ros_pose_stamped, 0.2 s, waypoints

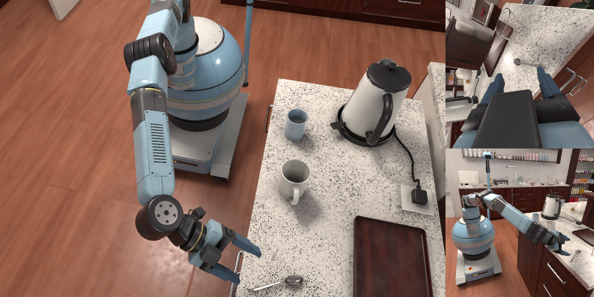R 1058 458 86, 8 86 -51, 66 -43 -62, 72. Camera 1305 465 868, -57 -13 -81, -22 97 0
pose: {position: {x: 1.0584, y: 0.4579, z: 0.0865}, orientation: {x: -0.820, y: -0.287, z: -0.207, w: 0.451}}
gripper: {position: 0.0717}

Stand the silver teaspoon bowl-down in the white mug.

pose: {position: {x: 1.0583, y: 0.4780, z: 0.0875}, orientation: {x: -0.824, y: -0.335, z: -0.235, w: 0.391}}
gripper: {position: 0.0827}
